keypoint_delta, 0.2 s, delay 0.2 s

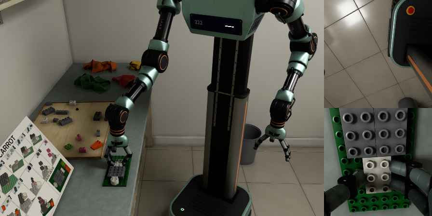R -202 852 1062, -5 100 -1, -100 -5 3, 25, tips 0 -21 145, 12 21 146, -12 21 146. L 496 894 1171, 0 100 0, -84 0 54, 126, tips 0 75 145, 12 -74 147, -12 -74 147. Base. Camera 1681, -1 49 87, 100 2 0

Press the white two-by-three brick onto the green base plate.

R500501500486499503515501502t500526489i500480493m500479493 L497500498502499500502499500 B500500500
